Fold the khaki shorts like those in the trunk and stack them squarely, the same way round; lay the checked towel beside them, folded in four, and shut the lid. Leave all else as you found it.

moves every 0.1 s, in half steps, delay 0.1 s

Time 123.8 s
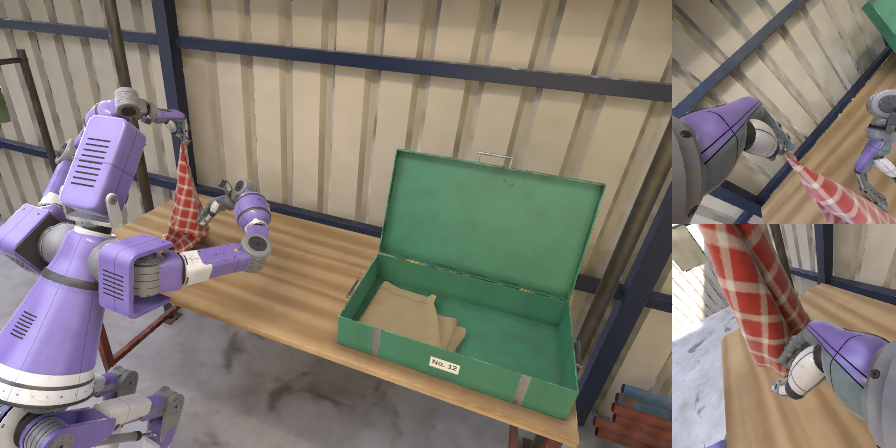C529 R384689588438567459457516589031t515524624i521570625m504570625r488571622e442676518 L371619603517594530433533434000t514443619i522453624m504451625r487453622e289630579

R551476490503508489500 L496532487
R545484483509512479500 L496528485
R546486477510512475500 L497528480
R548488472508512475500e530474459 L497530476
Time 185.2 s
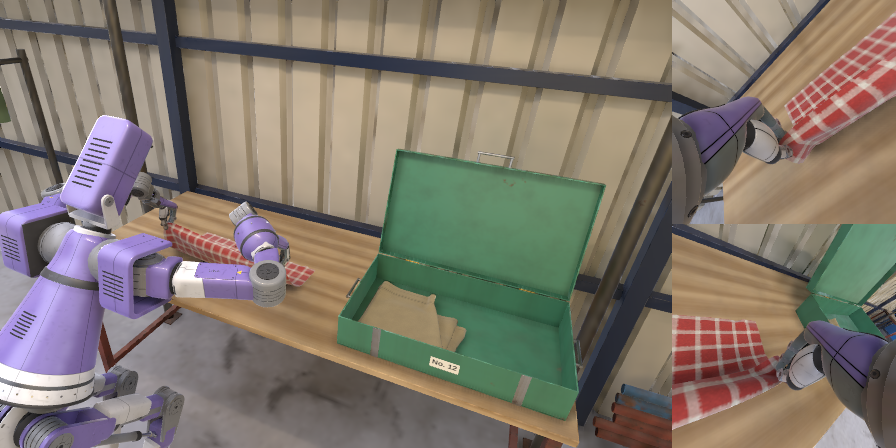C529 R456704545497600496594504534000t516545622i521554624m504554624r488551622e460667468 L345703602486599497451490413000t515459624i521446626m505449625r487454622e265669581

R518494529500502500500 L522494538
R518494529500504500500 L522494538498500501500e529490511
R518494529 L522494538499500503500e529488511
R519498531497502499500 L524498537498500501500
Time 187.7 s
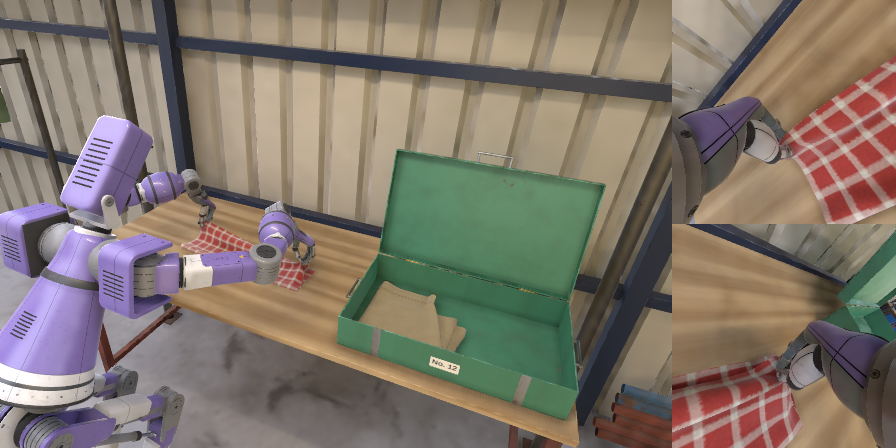C529 R475722577493599487596510526000t515545622i521554624m504554624r488551622e453675501 L367722638477595480453471417000t515459624i521446626m505449625r487454622e305673586

R502500504e500492504 L504500503
R505502506 L505502506
R508502512 L508502512498500501500
R509504514498500501500 L508504516
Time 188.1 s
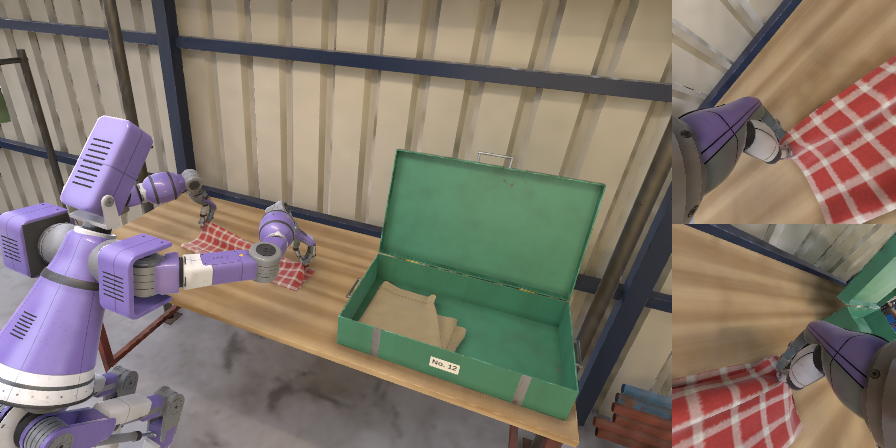C529 R476722578493599487596510526000t515545622i521554624m504554624r488551622e453674502 L368722639476595480453470417000t515459624i521446626m505449625r487454622e306673586

R507506514 L509506515498500501500
R508508512498500501500 L507508514498500501500
R506512508 L504510509496500502500
R503516505 L502514504
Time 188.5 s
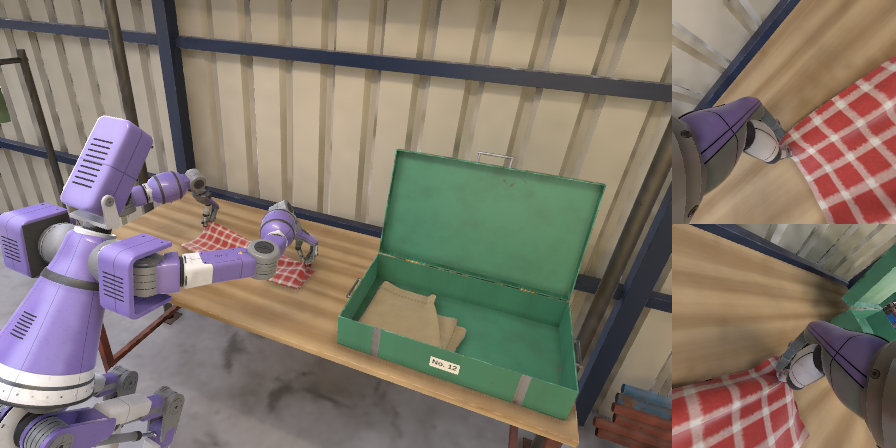C529 R477723581492599486596511526000t515545622i521554624m504554624r488551622e451674505 L370724642476594477453468418000t515459624i521446626m505449625r487454622e313672584

R500518500 L500518500
R497516495498500501500 L498518496499500503500
R497516493 L497518493
R497516493 L498516492
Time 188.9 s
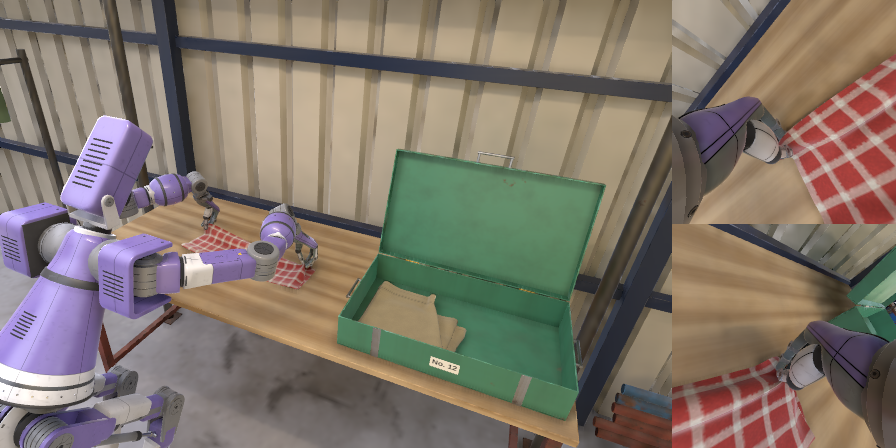C529 R477727581492599485596512526000t515545622i521554624m504554624r488551622e450676506 L370727642474594476454466418000t515459624i521446626m505449625r487454622e315673584

R497512493 L497512493
R497508495 L497508495
hold
hold
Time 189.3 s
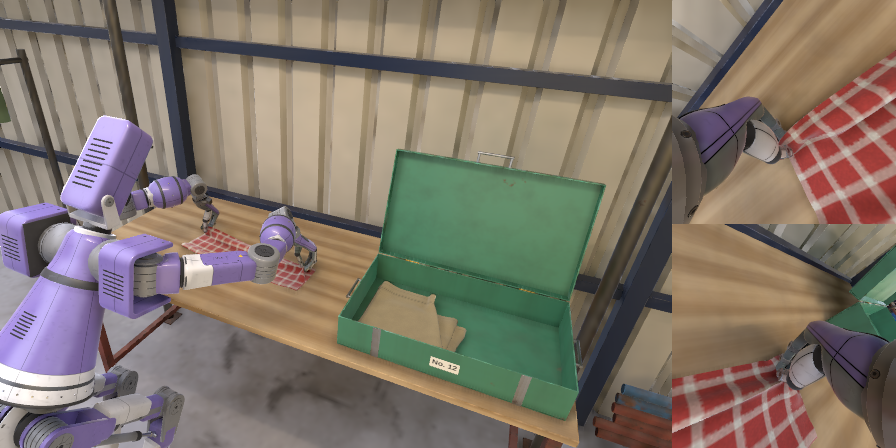C529 R477729580492599485596512526000t516545622i521553624m504554624r488551622e451677504 L369730641474594476454466418000t515459624i521446626m505449625r487454622e313675584

hold
Rt501503499i500497499m500500499r500502500 Lt501488495i500508497m500502499r500497500
Rt500494501i500505500m500506500r500509500 Lt500500498i500498499m499494500r499489501
Rt499483502i500513501m500513501r500513500 Lt500513500i500488499m499486500r499477502
Rt499480502i500515501m500514501r500516500 Lt500517500i500484499m500486500r500484500
Rt500484502i500512501r500510500 Lt500516501i500486500m500487501r501492499
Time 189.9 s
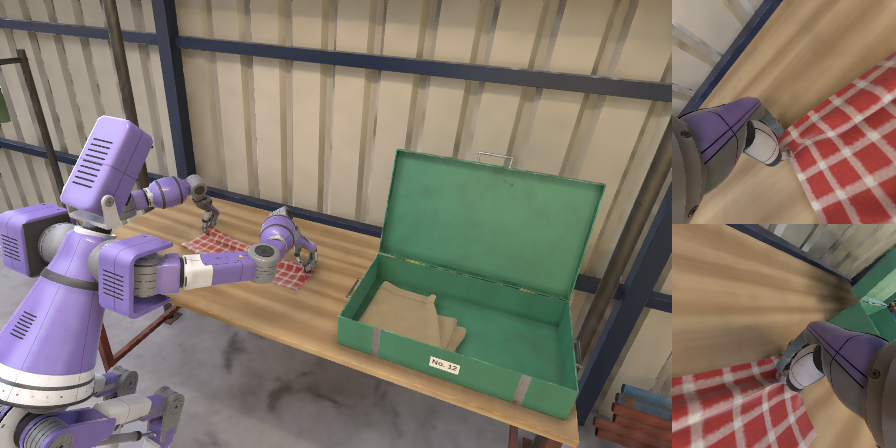C529 R477729580492599485596512526005t515539623i521558624m504561624r488559622e451677504 L369730641474594476454466418003t515461623i521443625m504443625r487442623e313675584

Rt500492501r500507500 Lr501495498
Li500499500
Lt500501500
hold
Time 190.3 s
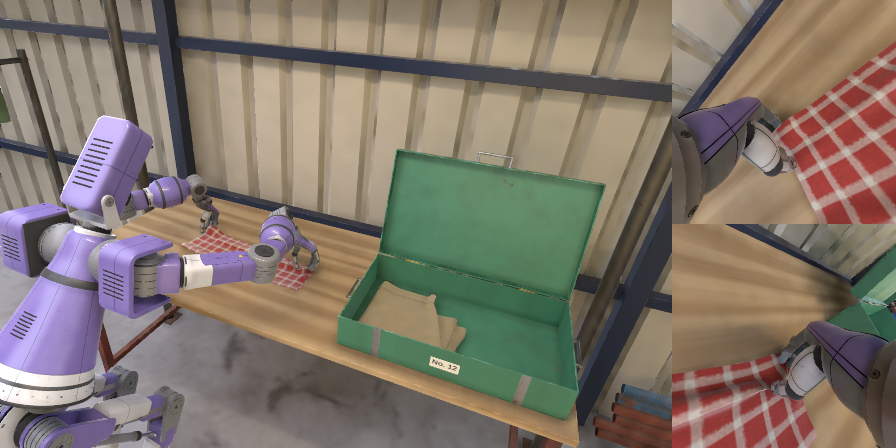C529 R477729580492599485596512526031t515524624i521570625m504570625r487570622e451677504 L369730641474594476454466418031t515476624i521430625m504431625r488431621e313675584

hold
hold
R512500503502498499500 L499498512502500495500
R527498505505496497500 L498494523508498489500
R534494506509490496500 L495490531515498484500e466498507
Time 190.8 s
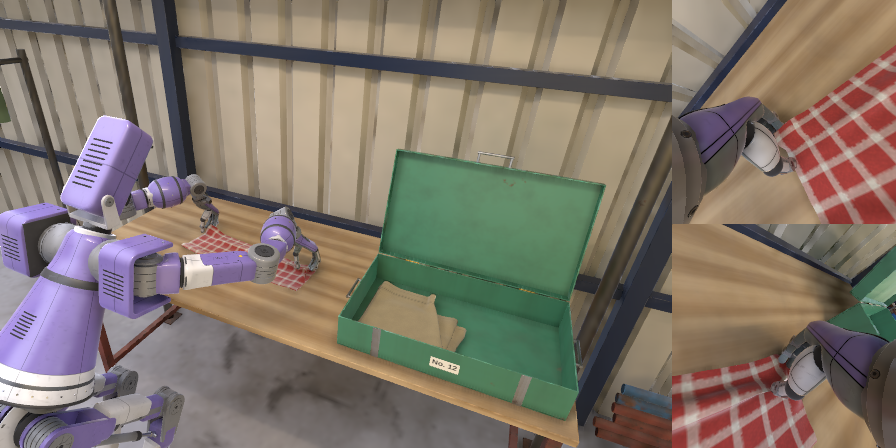C529 R478729580492599486596511527032t515523624i521570625m504570625r487571622e451677504 L369729642477595477453469417031t515477624i521430625m504430625r488430621e313675584

R534488506514486496500 L493482532517498481500
R528472507514482496500 L492468526517498481500
R520456504513478494500 L494458516516498482500
R510446502513476494500 L494450511515500484500
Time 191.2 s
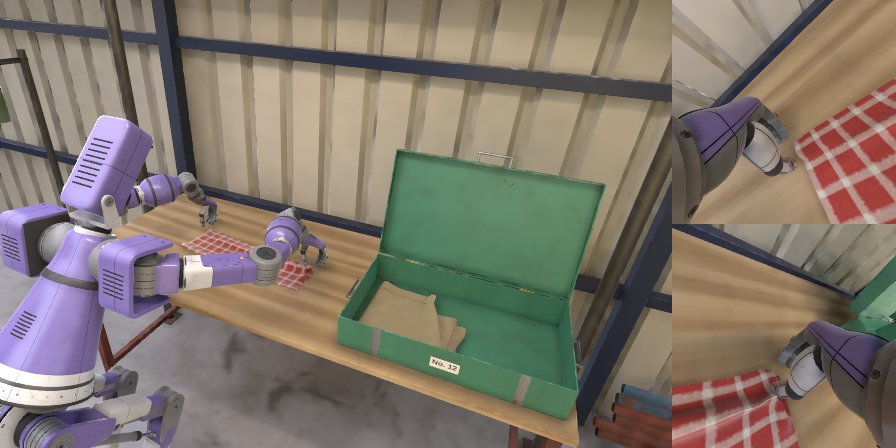C529 R485724582498600495591504541032t515523624i521570625m504570625r487571622e454675499 L368723649492599491451488414031t515477624i521430625m504430625r488430621e301675586

R504446500509478496500 L496450506511500486500
R501454502508476498500 L500458500508496489500
R496464502506472499500e511482473 L502466495506492493500
R491468504505468502500 L506470489504490494500
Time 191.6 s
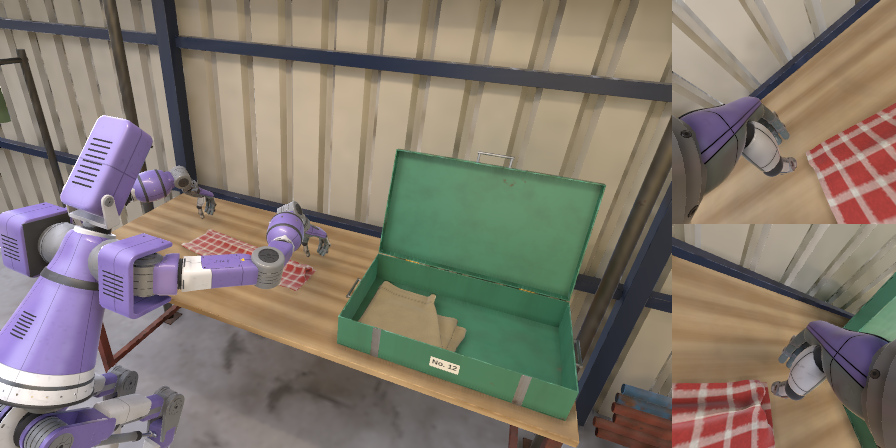C529 R486714582500600501582499557032t515523624i521570625m504570625r487571622e456672492 L368714650500600497453498412031t515477624i521430625m504430625r488430621e295673586

R485470505505468502500 L510472484502490495500
R479472508505470502500 L516472477502488495500
R474472510504470500500 L520470471503488496500e496486500
R469468510504468500500 L521468466503490496500e498484501
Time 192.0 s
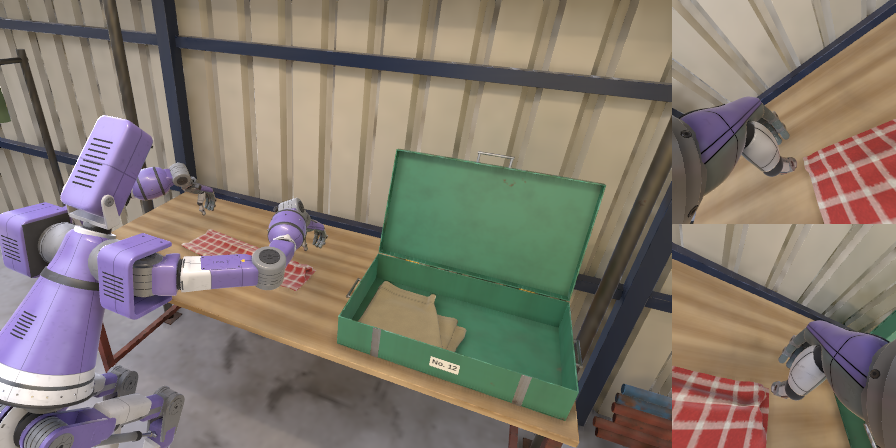C529 R482708584499600504569498573032t515523624i521570625m504570625r487571622e457670490 L371708646504600499460501408031t515477624i521430625m504430625r488430621e294672586

R465468510505468502500 L522468463502490495500e501484502
R463468511504470503500 L526468461502490495500e507490501
R466470512503474501500 L525470464503490496500e509490500
R472476511503480501500 L520476471501494497500
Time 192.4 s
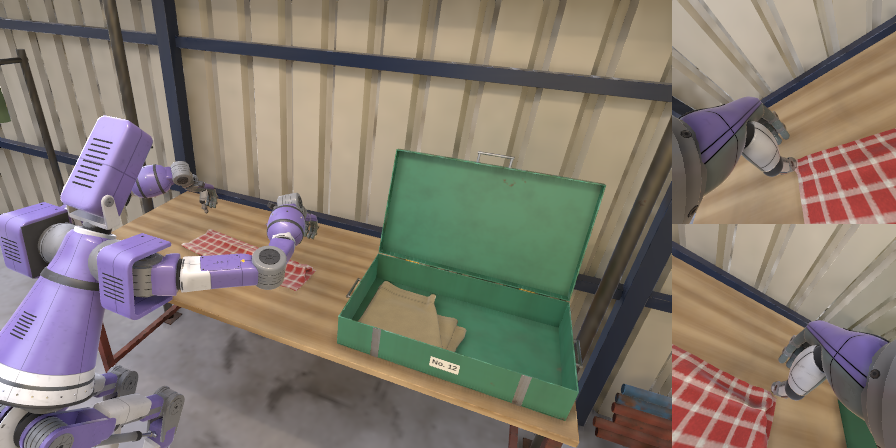C529 R474701586497600507550496587032t515523624i521570625m504570625r487571622e458669488 L376701638507600502467504406031t515477624i521430625m504430625r488430621e295669587

R479484508503484501500 L514484478501496497500
R490492502
L503498496
hold
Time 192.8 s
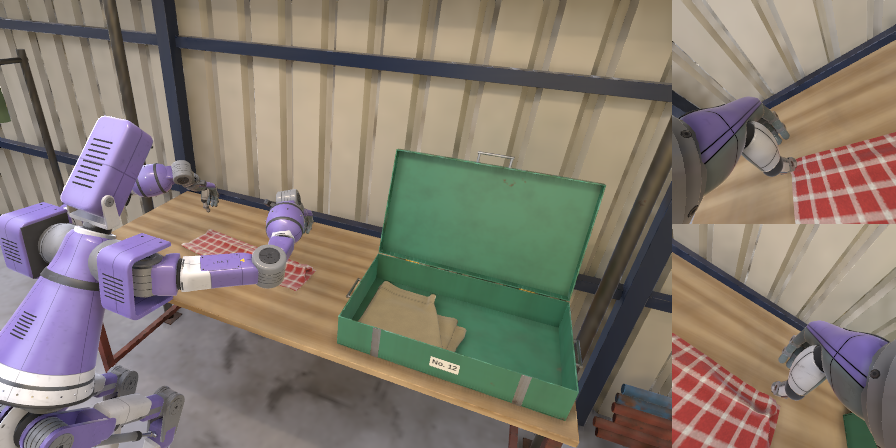C529 R471698588496600508542495591032t515523624i521570625m504570625r487571622e458668488 L379698634509600503470506405031t515477624i521430625m504430625r488430621e296667587

hold
R493502503501494502500t500497500i500503500m500503500r500503500 L507502490498498501500t500503500i500497500m500496500r500497500
R484506508499486503500t500492500i500508500m500509500r500508500 L513504481497494499500t500508500i500491500m500491500r500491500
R476508511498478501500t500491500i500509500m500510500r500509500 L519508469499490498500t500510500i500490500m500490499r500490500
R470508512498472501500t500493500 L522510463499490498500t500507500m500493500
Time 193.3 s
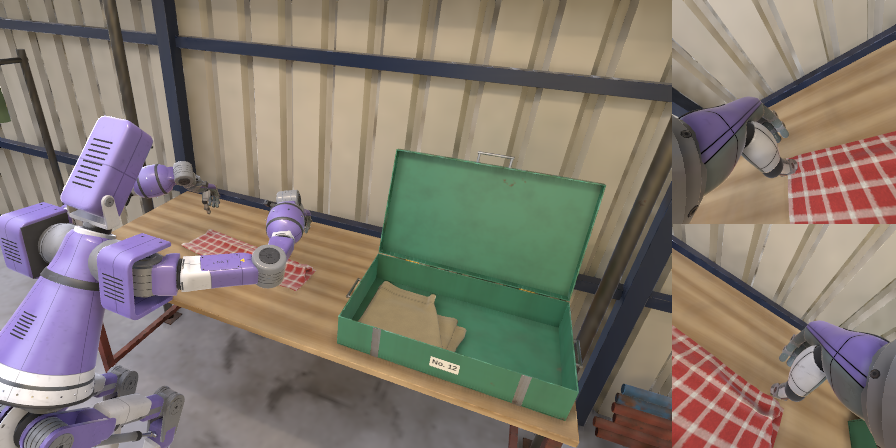C529 R468699589495600507535495594042t515518624i521576625m504576625r487576622e458669489 L380699631509600503473505404042t515482624i521425625m504424625r488424621e297668587

R468508513499470503500 L525510459499490498500m500497500
R468510513499470503500 L525510459499488498500
R468510513499470503500 L525508459497488499500
R468510513497470504500 L525508459496488497500
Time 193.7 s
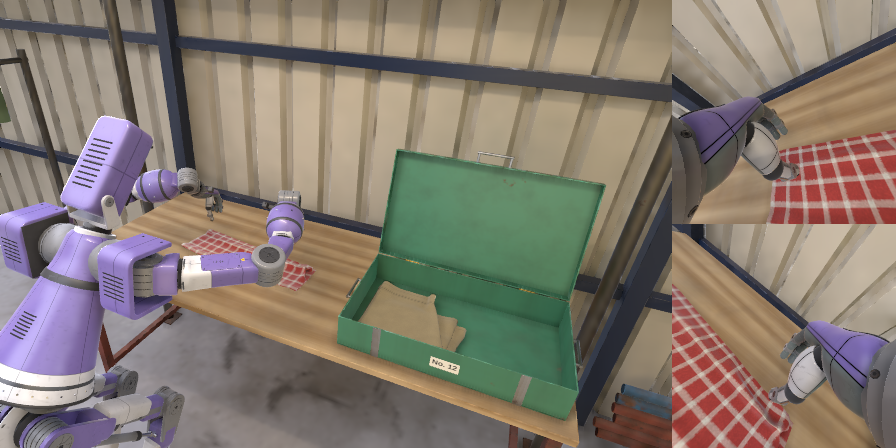C529 R461701592492600504510497599052t515513624i521580625m504581625r487580622e456670493 L386701621510599502483504402052t515487624i521420625m504420625r488419621e303670586

R467508513497470504500 L527508459499488498500
R468508513498472501500e491498524 L525510459499488498500e529500495
R469510514498472501500 L524510458497490499500
R469508514499470503500 L525508459497490499500
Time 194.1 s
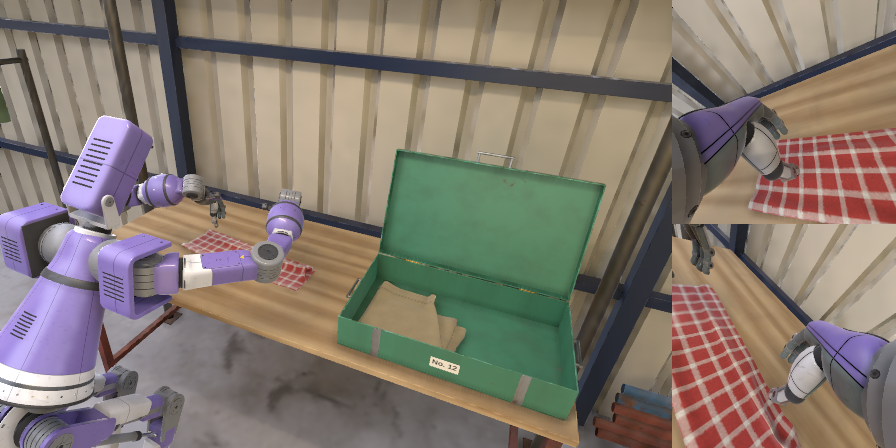C529 R454703594490599501491498600052t515513624i521580625m504581625r487580622e455671497 L391703613512599503490504401052t515487624i521420625m504420625r488419621e308670586

R467510513499470503500 L525510459499488498500
R468510513499472503500 L525510459498488496500
R468510513497472504500 L525510459496488497500
R467510513496470502500 L527510459497488499500
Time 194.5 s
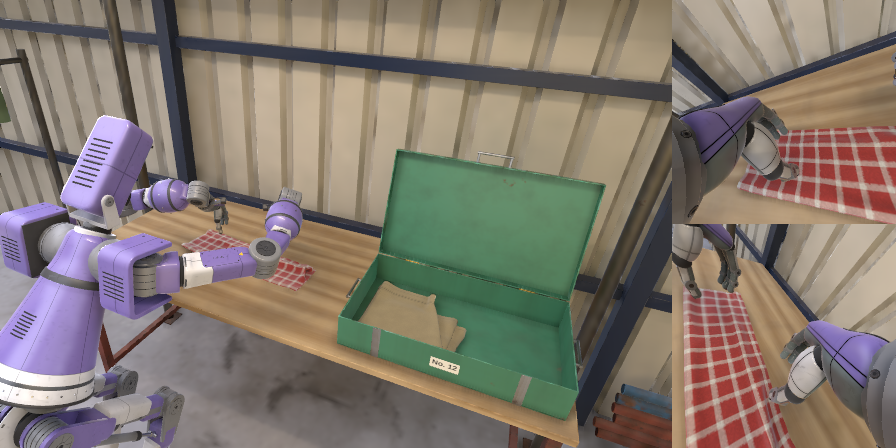C529 R447705597488599497469499595052t515513624i521580625m504581625r487580622e452672504 L397705604514599502499502400052t515487624i521420625m504420625r488419621e315672584

R467508513498470501500 L527510459499490498500e535490490
R468508513499470503500 L524510458499490498500e532478492
R468508513499470503500 L523506460499488498500e532476489
R467508513498472501500 L525508459499488498500e532480487
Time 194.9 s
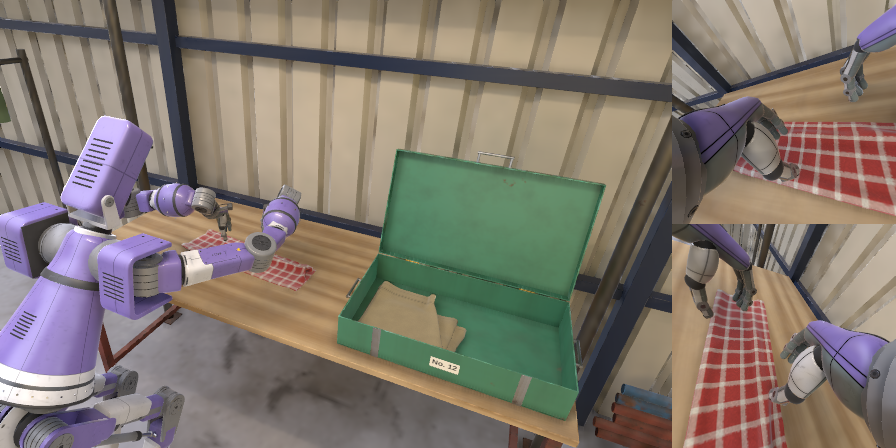C529 R440707599487599493448499586052t515513624i521580625m504581625r487580622e447672512 L402707595515599502508501400052t515487624i521420625m504420625r488419621e322671582

R476506511498478501500 L519506469497492499500e526484490
R484506508498484501500 L512504479497494499500e521486492
R491502504 L507502490
R498500501500498500500
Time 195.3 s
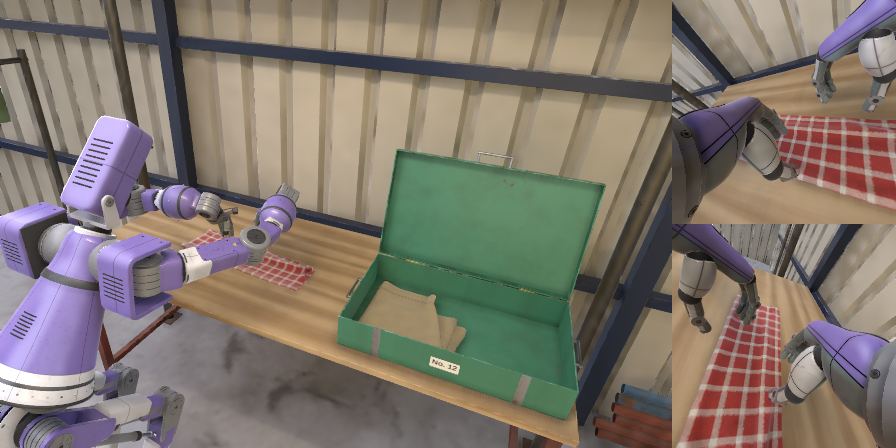C529 R435708602488599490436500577052t515513624i521580625m504581625r487580622e441672520 L406708589516599502514500401052t515487624i521420625m504420625r488419621e328667579

hold
R500500500
L500500500
B500499502
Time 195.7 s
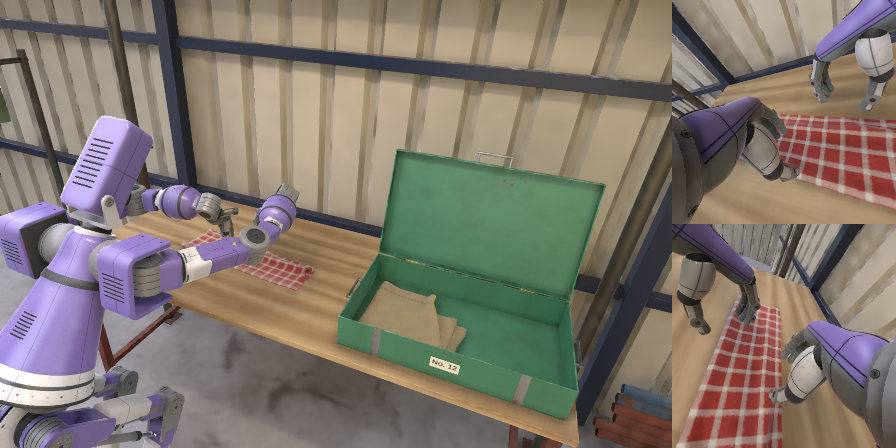C529 R435708602488599490436500577052t515513624i521580625m504581625r487580622e441671520 L406708589516599502514500401052t515487624i521420625m504420625r488419621e329667579

B499495505
B498491508
B498488511
B498485514
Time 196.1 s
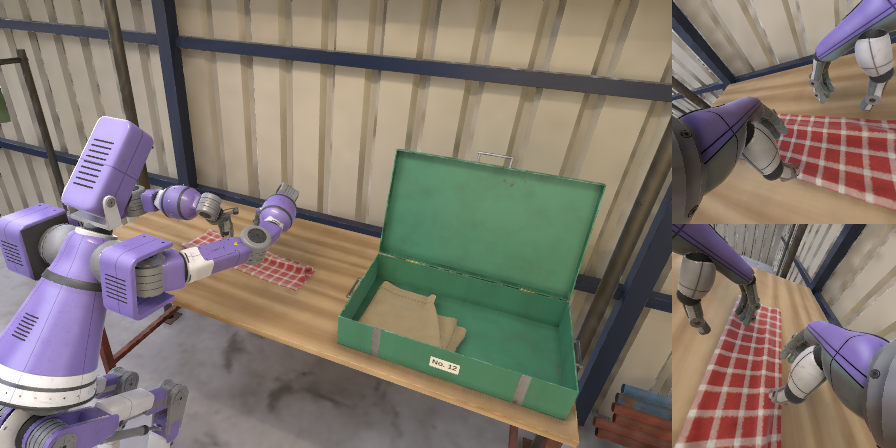C529 R435708602488599490434500575052t515513624i521580625m504581625r487580622e443672520 L406708589516599503516500401052t515487624i521420625m504420625r488419621e329667577

B497482518
B496479521
B496476523
B496473525
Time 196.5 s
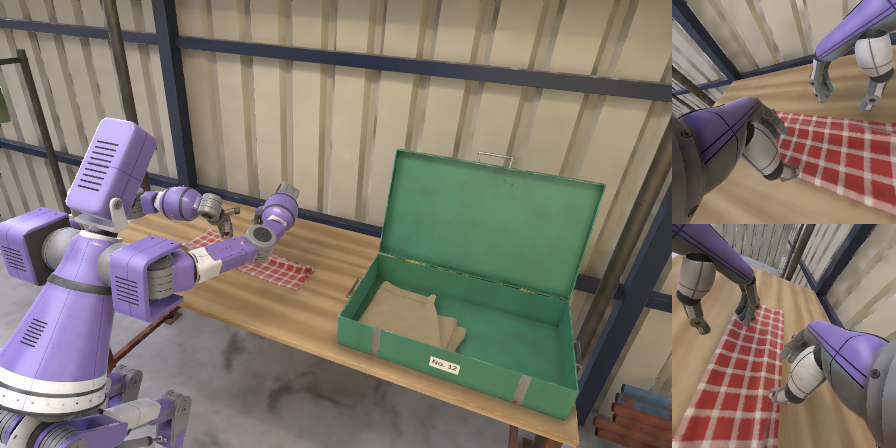C529 R434708603489599489430500572052t515513624i521580625m504581625r487580622e446672522 L406708588515599503521500402052t515487624i521420625m504420625r488419621e329667574

B495471528
B495468531
B495467532
B494465534
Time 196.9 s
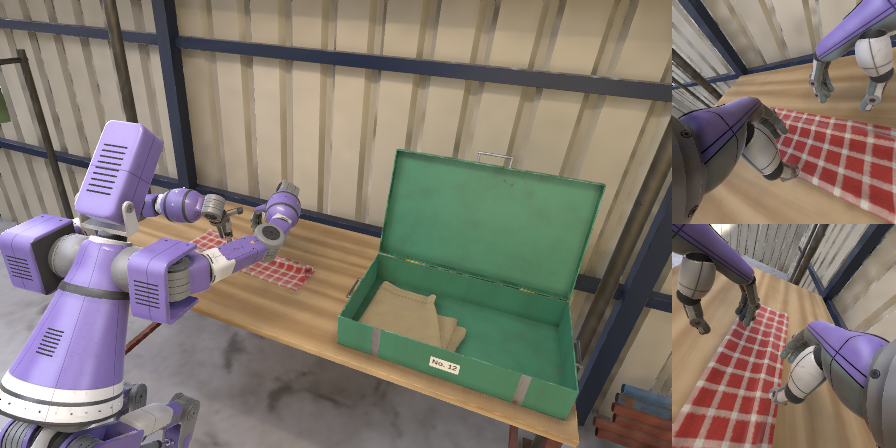C529 R433708605490599488424500565052t515513624i521580625m504581625r487580622e451672525 L407708588515599505530500404052t515487624i521420625m504420625r488419621e331667566

B494464535
B494463536
B494461537
B494461538
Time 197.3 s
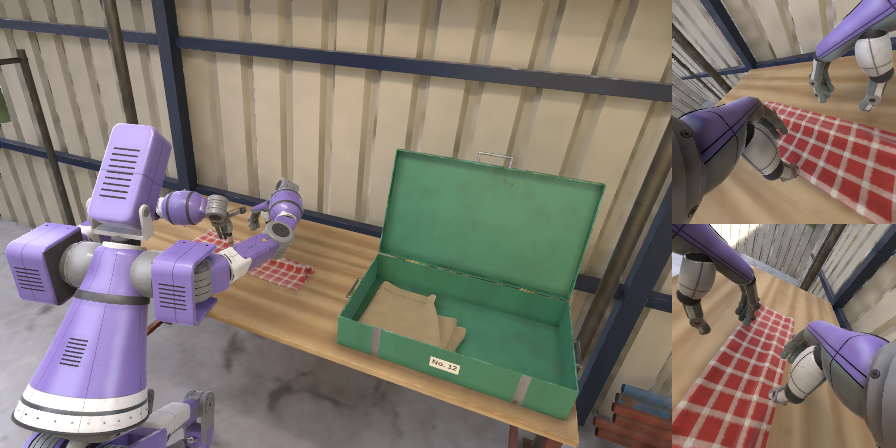C529 R431708607491599487417500556052t515513624i521580625m504581625r487580622e460672530 L407708587514599506541500409052t515487624i521420625m504420625r488419621e335667555

B494460538
B494461538
B494461538
B494461537
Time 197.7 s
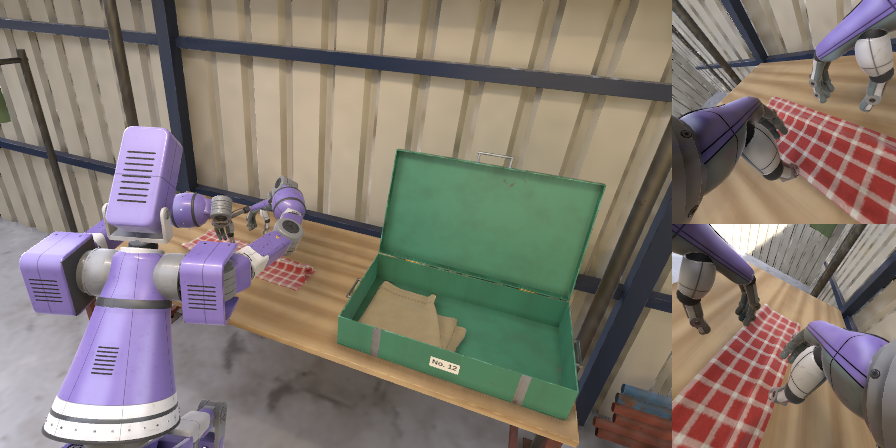C529 R429708608493599486412500547052t515513624i521580625m504581625r487580622e465672534 L407708586514599508550500413052t515487624i521420625m504420625r488419621e339667549

B494463535
B495465534
B495466533
B495468532
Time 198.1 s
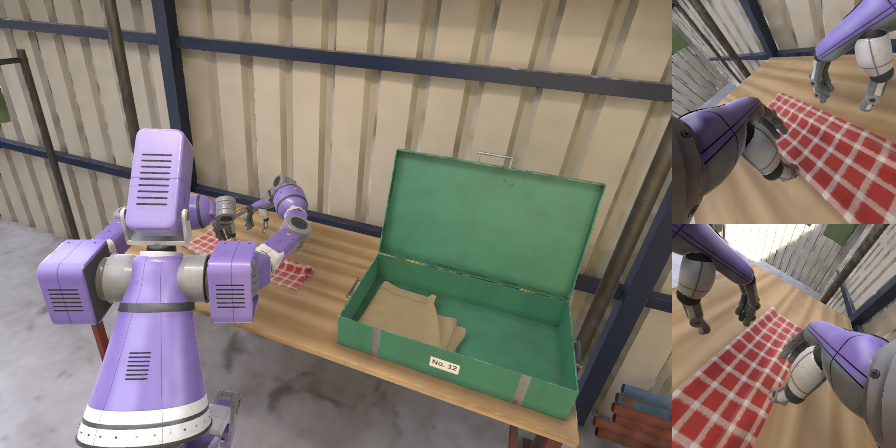C529 R428708610494599486407500537052t515513624i521580625m504581625r487580622e471672540 L408708585513599509559500419052t515487624i521420625m504420625r488419621e344667541

B495469530
B495472526
B496475524
B496478521
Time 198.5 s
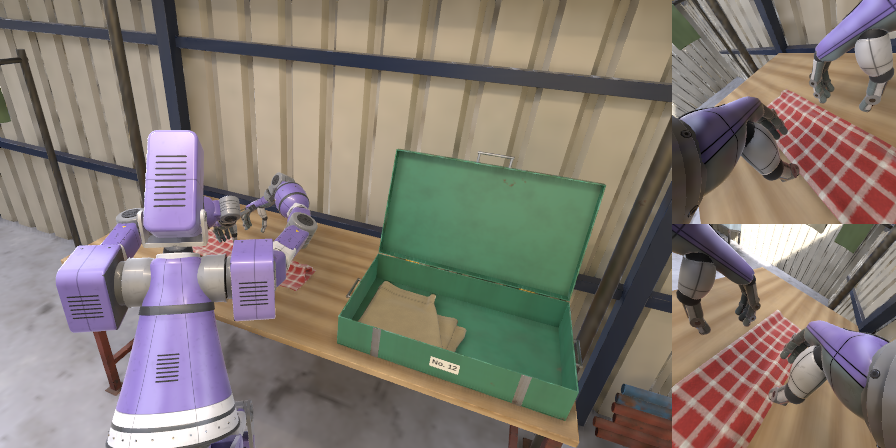C529 R426708611495599485404500528052t515513624i521580625m504581625r487580622e476672546 L409708584512599510566500425052t515487624i521420625m504420625r488419621e349667533

B497481519
B497485515
B498488512
B498491509
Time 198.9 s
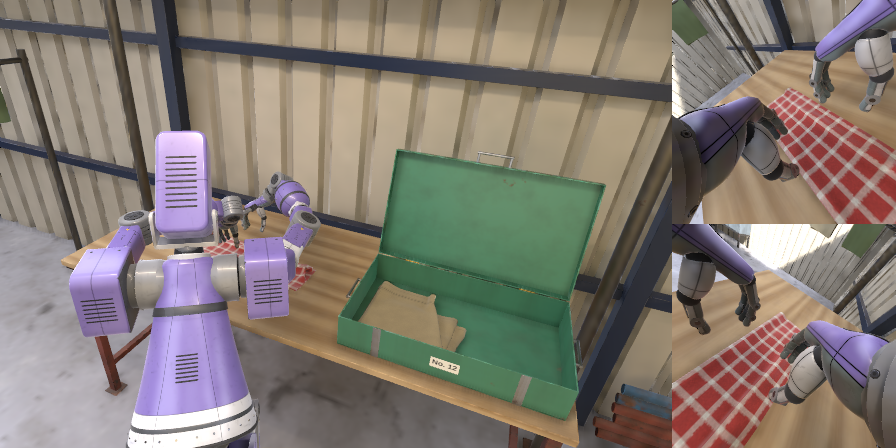C529 R425708611496599485403500524052t515513624i521580625m504581625r487580622e477672549 L409708584511599511570500428052t515487624i521420625m504420625r488419621e352667531

B499494506
hold
hold
hold
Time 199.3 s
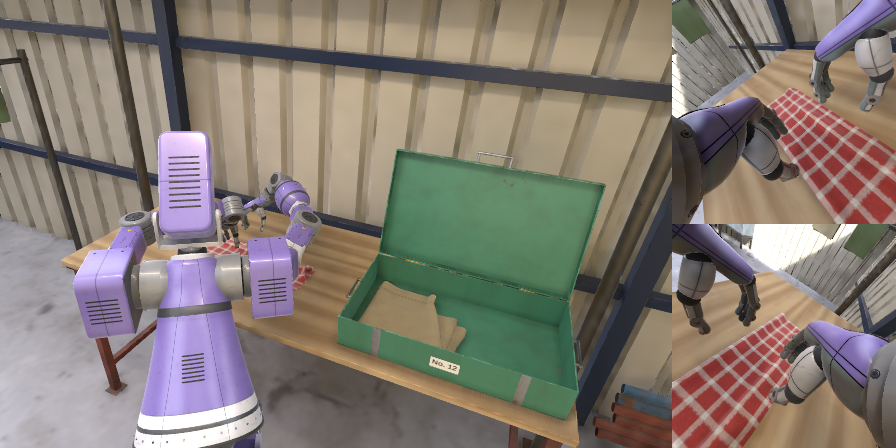C529 R424708611496599485403500522052t515513624i521580625m504581625r487580622e478672550 L409708584511599511571500429052t515487624i521420625m504420625r488419621e353667529

R500510498 L502510500
R502520498 L504520501
R502530498502500502500 L506532501500502502500
R503536496 L506538501501502504500
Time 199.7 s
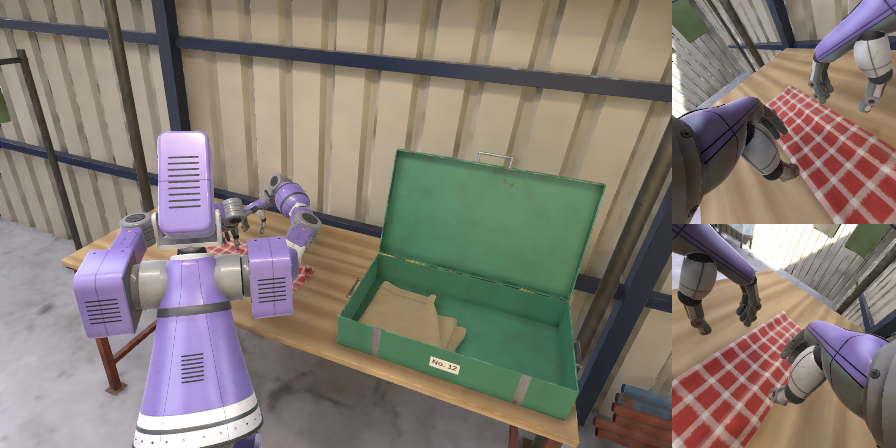C529 R424712611496599485403499522052t515513624i521580625m504581625r487580622e479674549 L409712584511599511570500429052t515487624i521420625m504420625r488419621e353669529

R503542495502500500500 L506540501
R503540496504500501500 L506540501500502502500
R503542496 L505542503500502502500
R505540497502498502500 L507540504502500502500
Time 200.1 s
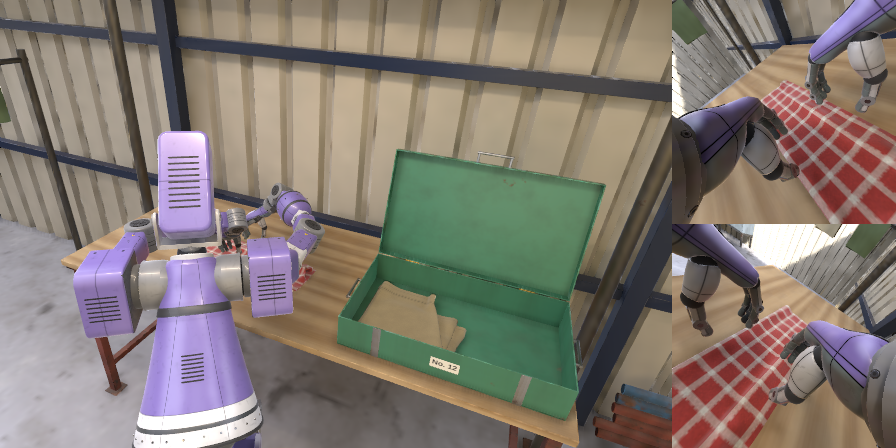C529 R425720610495599487403498522052t515513624i521580625m504581625r487580622e481678548 L410720585509599511569502428052t515487624i521420625m504420625r488419621e355672529

R503540496502498502500 L508540502502500502500e512514501
R503538496502500502500 L506538501502502502500e510510500
R503532496 L504530501
R500520498 L502520500500500502500
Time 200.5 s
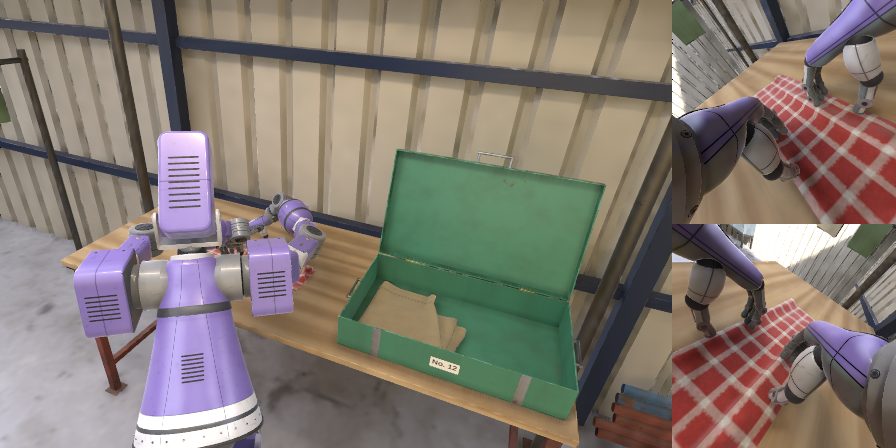C529 R426728610494599488402497522052t515513624i521580625m504581625r487580622e483683547 L412728585507599512569504428052t515487624i521420625m504420625r488419621e357676529

R500512498 L502512500
R500504500502500500500
hold
hold
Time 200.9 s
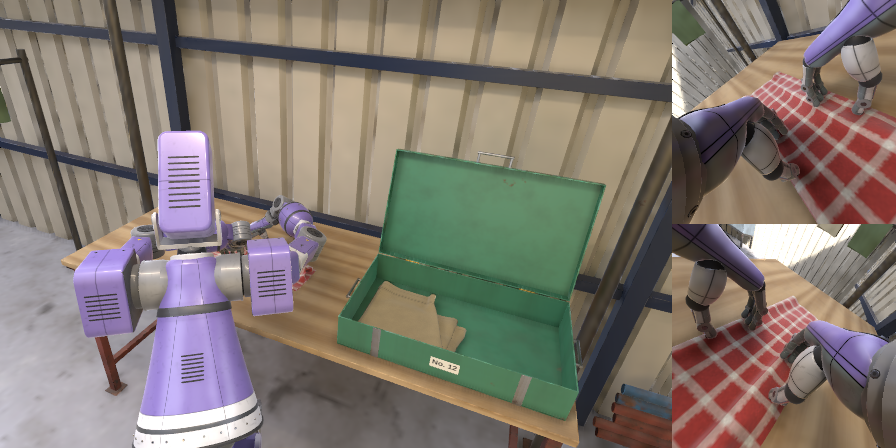C529 R426730610493599489402496522052t515513624i521580625m504581625r487580622e483685546 L412730585506599512569504428052t515487624i521420625m504420625r488419621e358677529

R500510500 L500508500
R500518500 L500518500
R500514500 L500516500
hold
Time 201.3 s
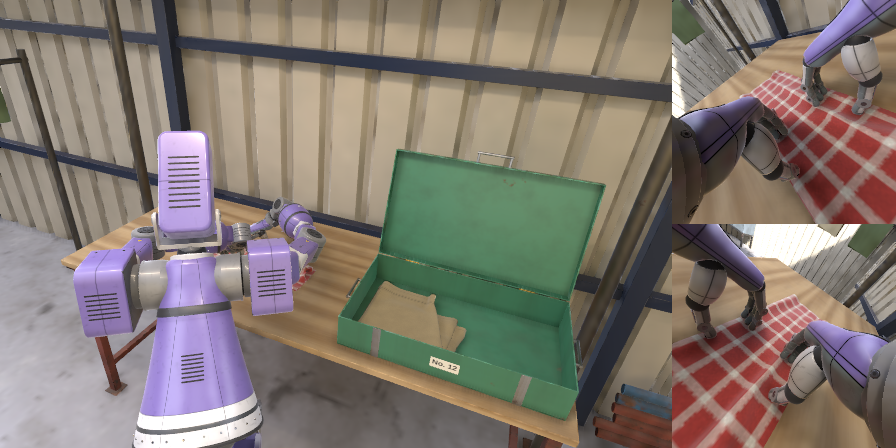C529 R426732610493599489402496522052t515513624i521580625m504581625r487580622e483685546 L412732585506599512569504428052t515486624i521420625m504420625r488419621e359679529

R500506500
hold
Rt500504500i500497500m500498500r500497500 Lt500497500i500503500m500503500r500503500
Rt500506500i500495500m500495500r500495500 Lt500494500i500505500m500505500r500505500
Rr500495500 Lm500505500
Rt500505500i500495500m500495500r500495500 Li500504500m500505500r500505500
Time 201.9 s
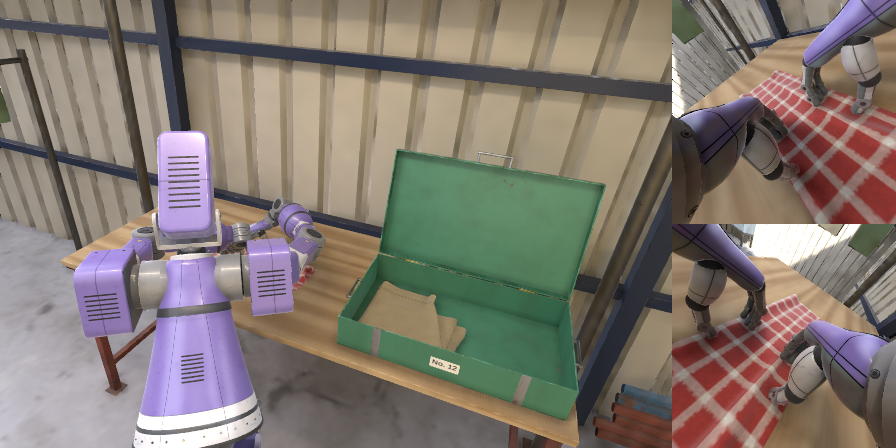C529 R426732609494599489402496522046t515515624i521576625m504577625r487577622e482685546 L412732585507599512569504428046t515484624i521424625m504423625r488423621e359679529

Rt500505500i500495500m500495500r500495500 Lt500496500i500504500m500505500r500505500
Ri500495500r500495500 Lt500496500i500504500m500505500
Rt500505500i500495500m500495500r500495500 Li500504500m500505500r500504500
Rt500505500i500495500m500495500r500494500 Lt500496500i500504500m500505500r500504500
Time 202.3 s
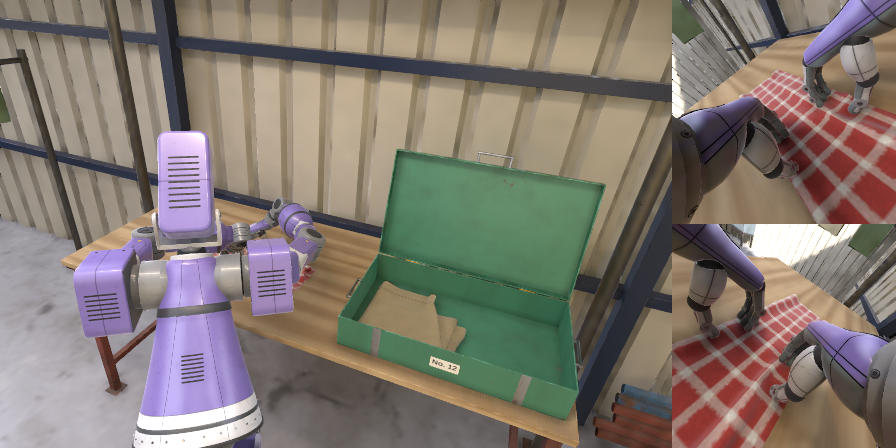C529 R426732610494599489402496522039t515518625i521571625m504573625r488571622e482685546 L412732585507599511569504428039t515482624i521428625m504428625r488428621e359679529

Rt500505500i500495500m500495500r500494500 Lt500496500i500504500m500505500r500504500
Rt499506500i500495500m500495500r500494500 Lt500495500i500504500m500505500r500504500
Rt499506500i500495500m500495500r500494500 Li500504500m500505500r500504500
Rt499506500i500495500m500495500r500494500 Lt499495500i500504500m500505500r500504500
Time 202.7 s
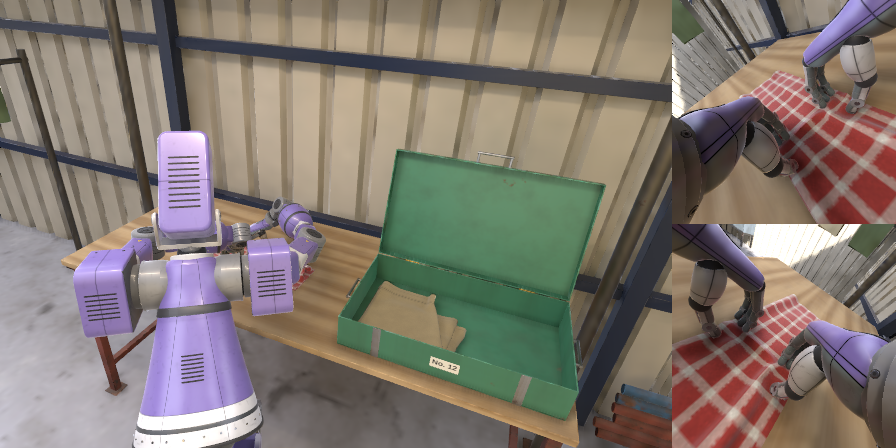C529 R426732610494599489402496522028t516522625i521564625m504566625r487563622e482685546 L412732585507599512569504428030t516479624i521433625m504435626r488433621e358679529

Rt499507500i500495500m500495500r500494500 Lt499495500i500504500m500506500r500504500
Rt499507499i500495500m500495500r500494500 Lt499495500i500504500m500506500r500504500
Rt499507499i500495500m500495500r500494500 Lt500495500i500504500m500506500r500504500
Rt499507500i500494500m500494500r500494499 Lt500495500i500504500m500506499r500504500
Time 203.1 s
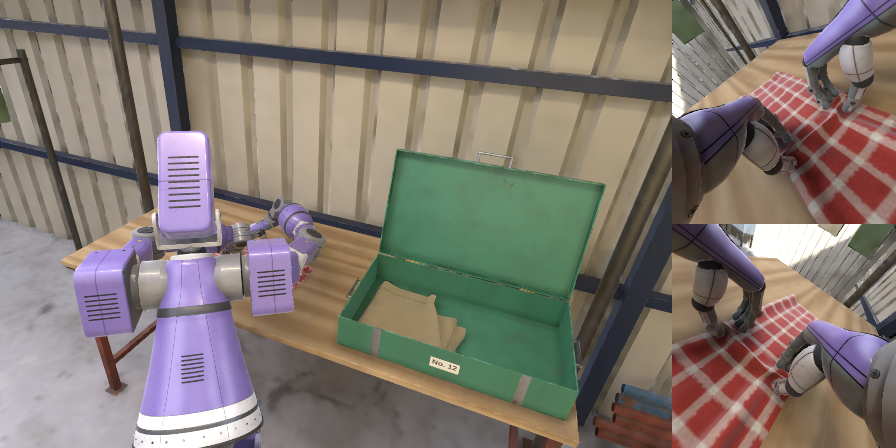C529 R426732609494599489402496522018t516527625i521559626m504562626r487557622e483685546 L412732585507599512569504428021t515475624i521438625m504440626r488438621e359679529

Ri500494500m500494500r500494499 Lt500494500i500504500m500506499r500504500
Rt500505500i500494500m500494500r500494500 Lt500494500i500504500m500506500r500504500
Rt500507500i500493499m500494500 Lt500494500i500504500m500505500r500504500
Rt500507499i500493498m500493499 Lt500494500i500505500m500505500r500504500
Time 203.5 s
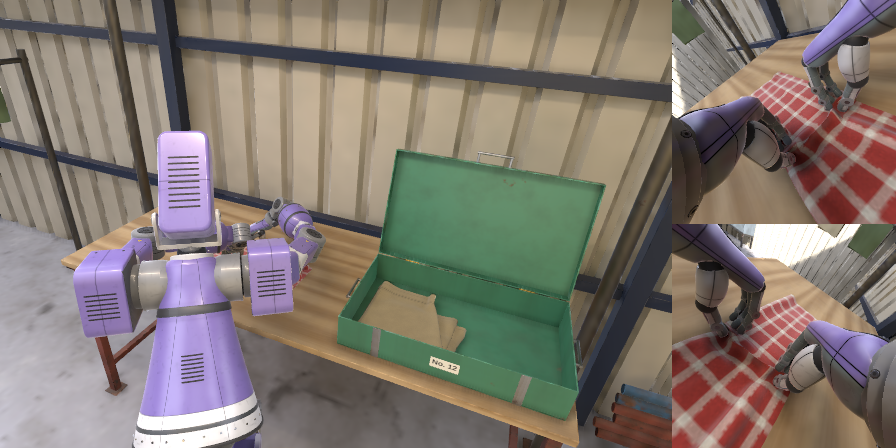C529 R426732609493599489402496521006t515533625i521553626m504556626r487550622e483685546 L412732585506599512569504428010t515469625i521443625m504446626r488443621e359679529

Rt500503499m500493499 Lt499493499i500505500m500501499r500504500
Rt500506499i499497499 Lt499493500i500505500r500504500
Rt500513497i499494498m500496498 Lt499493499i500506499r500505500
Rt501520494i499491496m500496496 Lt500498499i499507498r500505500
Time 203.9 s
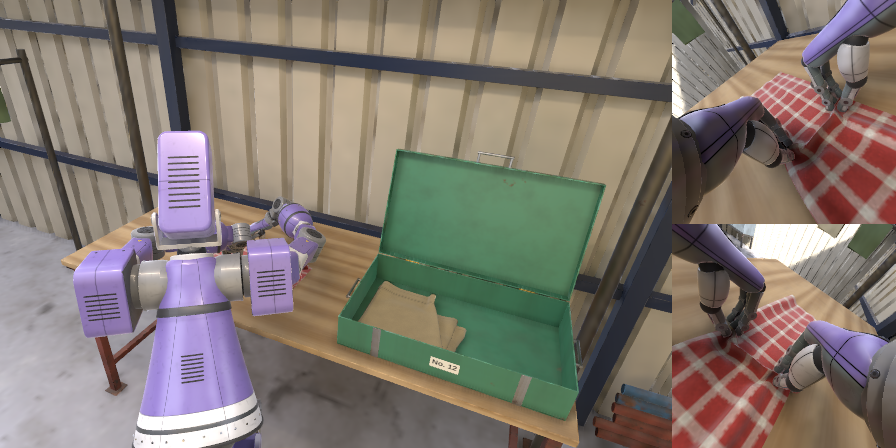C529 R425732609493599489402496521003t515533626i521550626m504552627r487548622e483685546 L412732585506599512569504428003t515465625i522446626m504447625r488448621e359679529

Rt502524492i499487495m500494496 Lt500491497m500503499
Lt501484494i499509496m500505498
Lt502478492i499512495m500506497
hold
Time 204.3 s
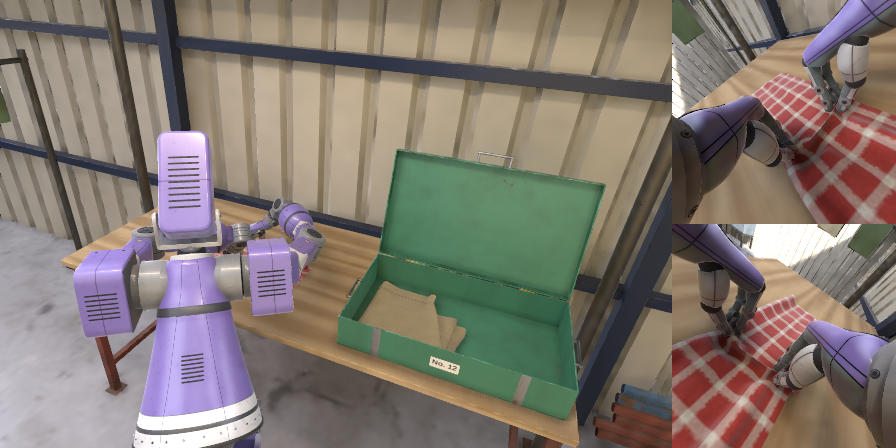C529 R426732609493599489402496522001t516535626i524551626m503552626r487548622e483685546 L412732585506599512569504428001t515464625i522448626m504448625r488453621e359679529

Rm501493497 Lm501506498
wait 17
R502500500 L500496500
R502490500 L500486500
R500478500 L500474500
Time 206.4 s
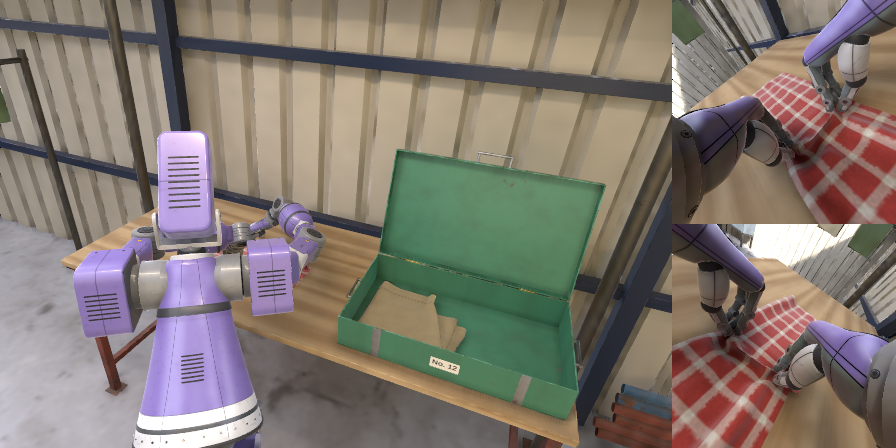C529 R426731610494599489402496522001t516535626i524550626m504551626r487548622e483685546 L412731585506599512569504428000t516463625i523448626m504449625r488453621e359678529

R500466500500500502500t501524492 L500464500
R500460500 L498460500502500502500
R500460500e507478504 L500462500
R500462500t501524491m500493497e507478504 L500462500e498474502
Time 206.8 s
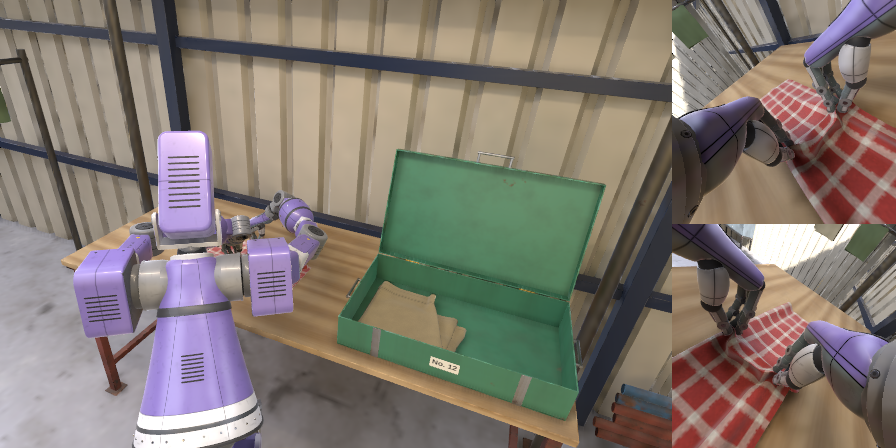C529 R426724609493599489403495522000t516535626i524549625m504551626r487548622e484683546 L412724585505599512569505428000t516463625i523448626m504449625r488453621e358675529

R502462500502500502500i496488495e507480504 L500460500
R500460500e504484503 L500462500
R500462500e502484502 L500462500
R500462500i497487495 L500462500
